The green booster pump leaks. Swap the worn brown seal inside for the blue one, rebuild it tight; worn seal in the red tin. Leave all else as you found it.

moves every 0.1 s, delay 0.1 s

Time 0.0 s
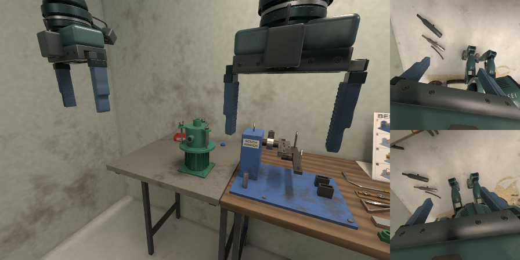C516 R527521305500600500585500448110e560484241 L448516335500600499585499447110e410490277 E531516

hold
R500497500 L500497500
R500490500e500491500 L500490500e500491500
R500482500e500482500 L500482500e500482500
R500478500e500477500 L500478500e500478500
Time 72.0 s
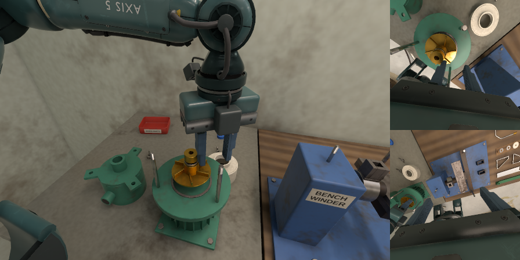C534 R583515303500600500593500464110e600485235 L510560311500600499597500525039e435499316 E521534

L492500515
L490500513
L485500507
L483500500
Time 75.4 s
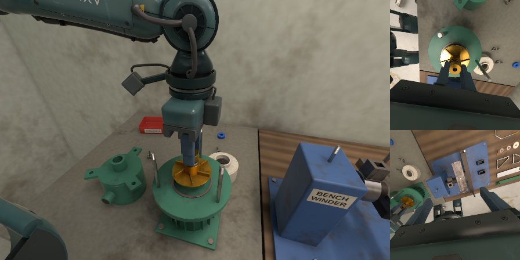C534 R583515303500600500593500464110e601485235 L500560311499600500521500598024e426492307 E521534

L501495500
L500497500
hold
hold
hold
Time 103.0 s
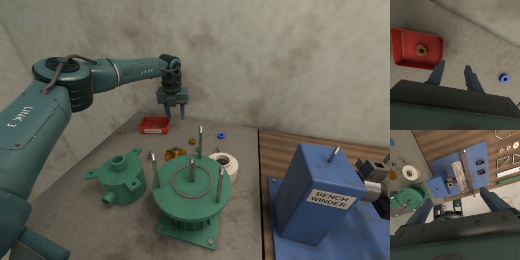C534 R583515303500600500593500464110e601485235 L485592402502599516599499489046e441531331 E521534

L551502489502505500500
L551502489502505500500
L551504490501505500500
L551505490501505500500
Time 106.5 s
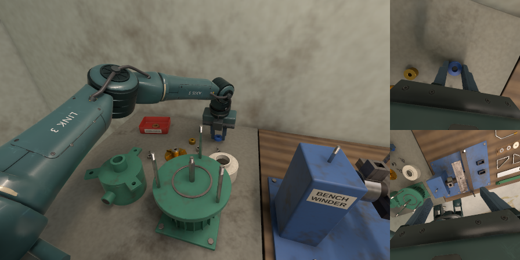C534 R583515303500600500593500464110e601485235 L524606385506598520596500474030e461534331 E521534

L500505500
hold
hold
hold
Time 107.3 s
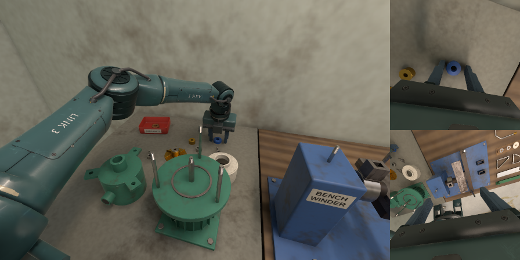C534 R583515303500600500593500464110e601485235 L524608384506598520596500474046e461535332 E521534

hold
hold
L498499501496500502500
L498497501492500503500
L501497500488500503500
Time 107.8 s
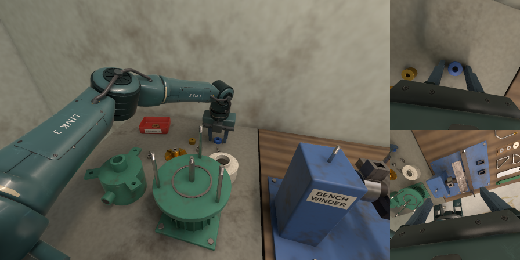C534 R583515303500600500593500464110e601485235 L524607384504599516597500474046e462536331 E521534

L501499499485500504500
L500502498489500503500
L500503499
L499502500500500500500
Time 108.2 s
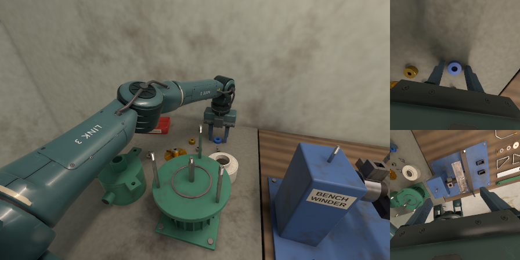C535 R583515303500600500593500464110e600485234 L524607384500600500597500474046e473542329 E521534

hold
hold
L500499501500500500460
L500500500500500500460
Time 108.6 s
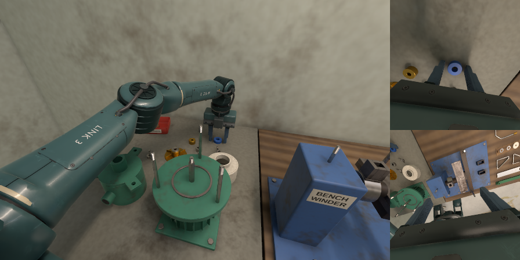C534 R583515303500600500593500464110e601485235 L524608384500600500596500474046e473542329 E521534

L500500500500500500460
L500500500500500500465
hold
hold
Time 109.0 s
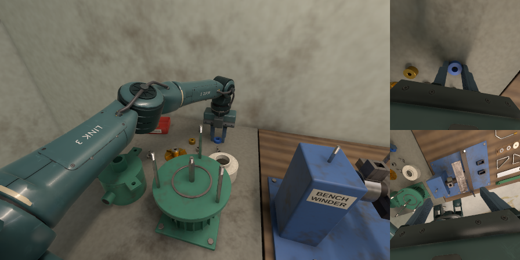C534 R583515303500600500593500464110e601485235 L524608384500600500596500474030e473542329 E521534

L500498500
L500487500
L499473498
L498459494
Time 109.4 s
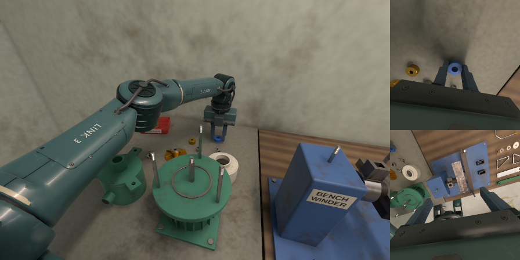C535 R583515303500600500593500464110e601485234 L524604384500600500596500474030e473541329 E521534

L496451488
L494449482
L492451476
L490454470e470465495
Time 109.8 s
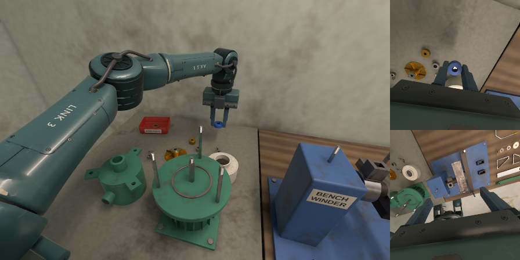C534 R583515303500600500593500464110e601485235 L522584378500600500596500474030e466529329 E521534

L489457465
L487461461
L487465460499501500500
L486468458
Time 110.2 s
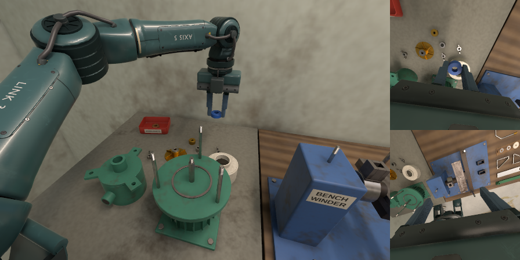C534 R583515303500600500593500464110e601485235 L517566363500600501596500474030e452515327 E521534

L486470455e472478487
L485472454
L485473453
L484476453
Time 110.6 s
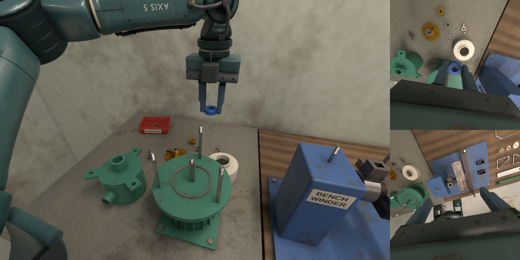C534 R583515303500600500593500464110e601485235 L511553344500600500596500473030e440506322 E521534

L484478452e478486485
L484483450e479487485
L484491450e480490486
L487509458
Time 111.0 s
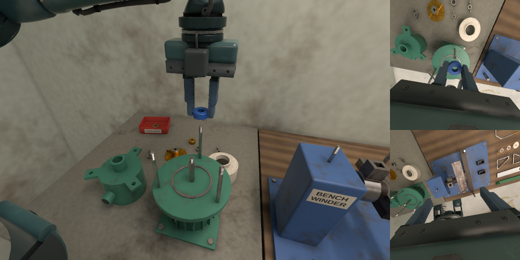C534 R583515303500600500593500464110e601485235 L504544324500600501596500473030e430500316 E521534

L490526468499501500500
L495533481
L498530492
L500518498
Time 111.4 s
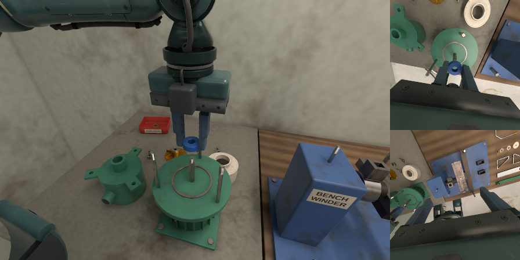C534 R583515303500600500593500464110e601485235 L500554312500600500596500472030e424501314 E521534

hold
hold
L500500500
L500501500
L500506500e500499499
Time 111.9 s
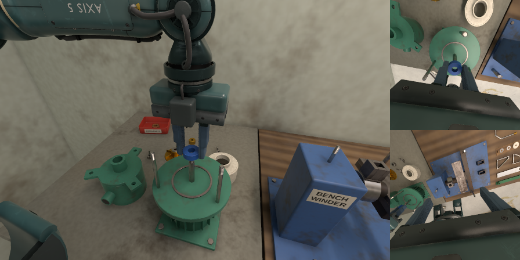C534 R583515303500600500593500464110e601485235 L500558312500600500596500472030e424503315 E521534

L500511500
L500511500
L500509501
L500509501
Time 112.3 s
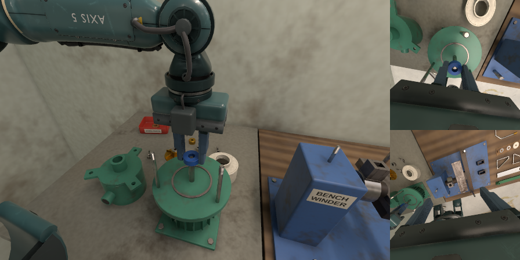C534 R583515303500600500593500464110e601485235 L500561312500600500596500472030e424504316 E521534

L500510500
L500507500
L500505500
hold
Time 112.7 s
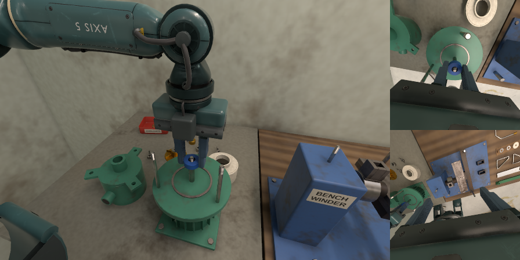C534 R583515303500600500593500464110e601485235 L500564312500600500596500472030e424505317 E521534

hold
L500513500
L500522500
L500527500
L500528500e503506505
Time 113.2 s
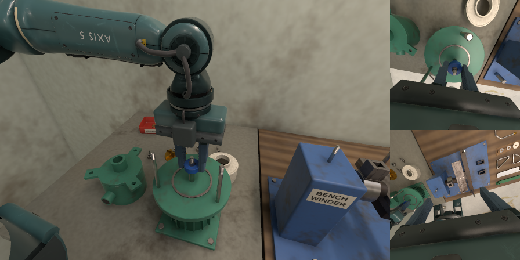C534 R583515303500600500593500464110e601485235 L500568312500600500596500472030e424506318 E521534

L499524500
L499519500
L499517500
L500515500
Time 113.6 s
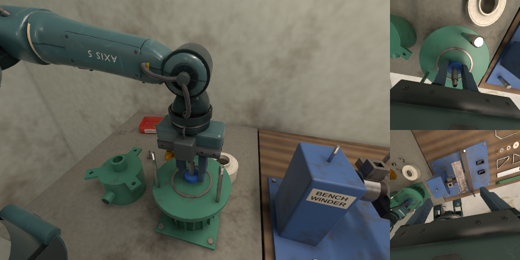C534 R583515303500600500593500464110e601485235 L500575312501600500596499472030e425508319 E521534

L500514500
L499513500
hold
hold
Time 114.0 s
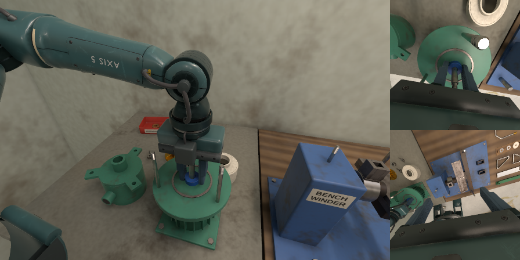C534 R583515303500600500593500464110e601485235 L500576312501600501596500472030e425509320 E521534

hold
L499505500
L499500500
L499498499
hold
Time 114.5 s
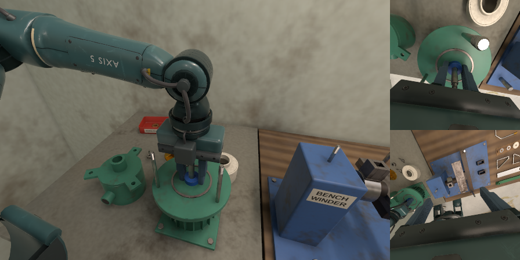C535 R583515303500600500593500464110e601485234 L500576312500600500596500472030e425509319 E521534

hold
hold
L499498500500500500516
hold
hold
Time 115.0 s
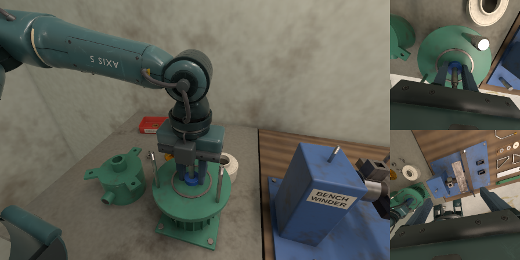C534 R583515303500600500593500464110e601485235 L500576312500600500596500472035e425509319 E521534

hold
L501498500
L501487500
L500473500
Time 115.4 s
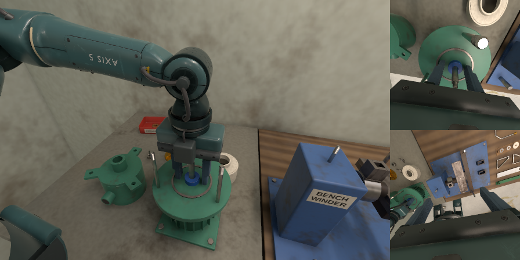C534 R583515303500600500593500464110e601485235 L500575312500600500596500472046e425509319 E521534

L500459499e497485489
L500451500e498481487
L500448504500499501500e500483488
L500450510500498501497e503486491
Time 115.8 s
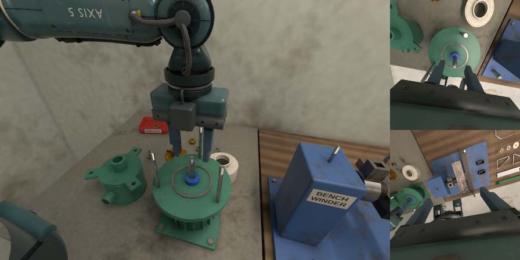C534 R583515303500600500593500464110e601485235 L500556312500600500596500472046e424503315 E521534

L502463522500498500500e505492496
L503481534500498500500e507499502
L504503543500497500500e509507509
L504518548500497500500e509513513
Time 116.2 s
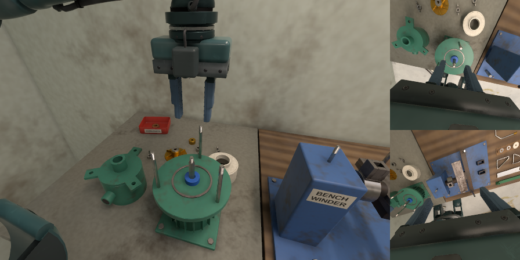C534 R583515303500600500593500464110e601485235 L501543323500600500597500476043e426499313 E521534

L504528547500497500500e509516514
L504533545501497500497e510517514
L504535542501497500500e510517514
L504538541501497500500e511518514
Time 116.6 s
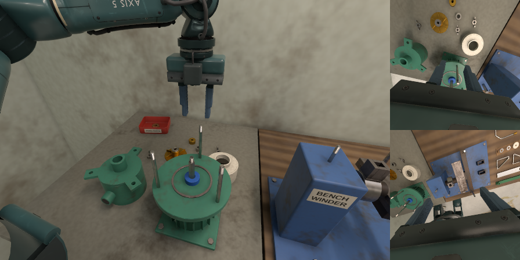C534 R583514303500600500593500464110e601485235 L502555343500600500598500480040e430505319 E521534

L504540540500497500500e512519513
L504542538500497500500
L503544535501497500500
L503544531501497499500
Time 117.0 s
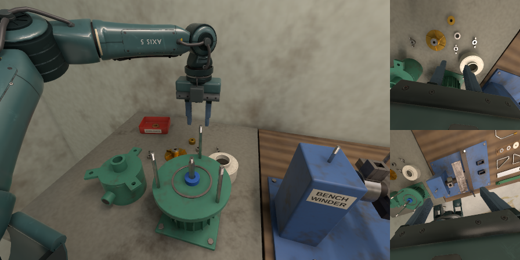C534 R583515303500600500593500464110e601485234 L504573359499600499599500484040e436514325 E521534

L502547527501497499500
L502549522501497500500
L502542513e509518506
L501533506500499500500e505512503
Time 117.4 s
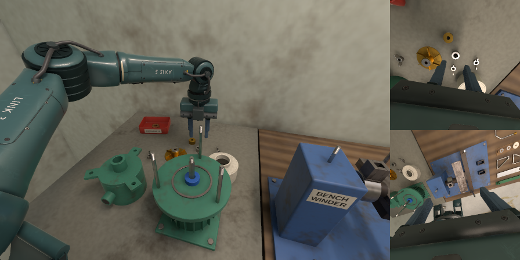C535 R583515303500600500593500464110e601485234 L505593369500600500599500488040e441525330 E521534

L500517502
L500506500
hold
hold
hold
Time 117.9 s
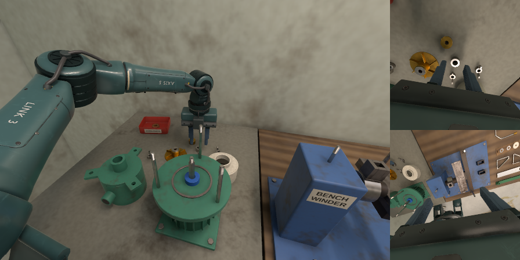C534 R583515303500600500593500464110e601485235 L505599370500600500599500489040e443528331 E521534

L500516501
L501530501
L501527500
L500512500
